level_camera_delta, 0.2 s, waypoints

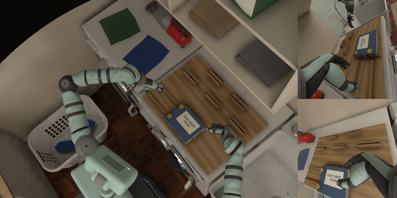R 92 1486 429, -82 37 44, 56 71 44, 40, tips 13 13 105, 17 65 106, 3 66 105. L -175 1484 628, 0 100 0, -100 0 5, 50, tips 13 -8 104, 20 -70 105, 5 -71 105. Base. Camera 2485, -12 92 36, 99 13 0

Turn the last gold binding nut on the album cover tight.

done
